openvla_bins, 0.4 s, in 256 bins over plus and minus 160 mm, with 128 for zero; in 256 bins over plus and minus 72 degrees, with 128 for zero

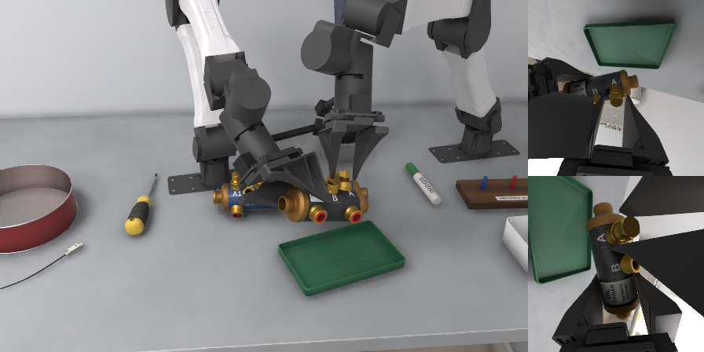R 82 44 834, 50 83 -23, 46 -49 -74, 53. L 129 -6 864, -3 100 -1, 99 3 10, 34. Camera 636, 0 -83 -55

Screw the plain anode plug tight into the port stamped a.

128 128 128 128 128 128 144 129 127 126 130 50 128 87
